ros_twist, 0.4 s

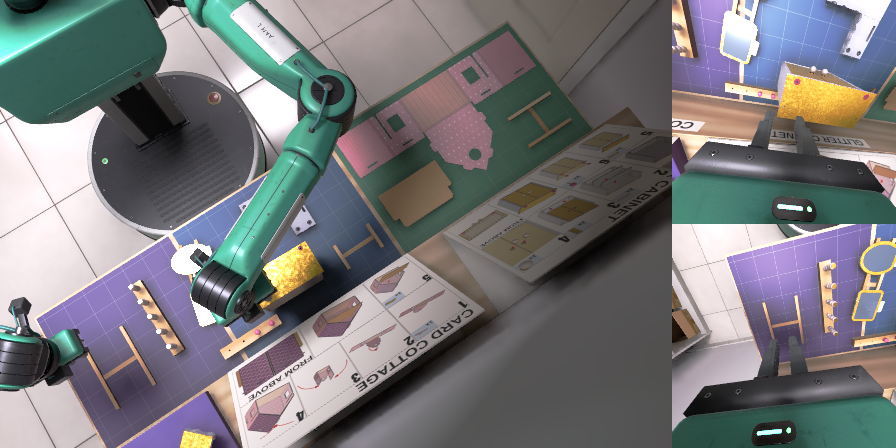R 584 -294 196, -1 0 -100, 0 100 0, 15. L 678 44 189, 9 10 -99, -5 99 9, 31. Base. Camera 821 137 1288, -17 10 -98, 53 85 0

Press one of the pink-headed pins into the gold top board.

right_twist: {linear: {x: 0.000, y: 0.000, z: 0.000}, angular: {x: 0.00, y: 0.00, z: 0.00}}
right_gripper: {position: 0.015}
left_twist: {linear: {x: 0.019, y: -0.055, z: -0.021}, angular: {x: 0.23, y: 0.09, z: -1.34}}
left_gripper: {position: 0.021}
cmd_vel: {linear: {x: 0.000, y: 0.000}, angular: {z: 0.000}}
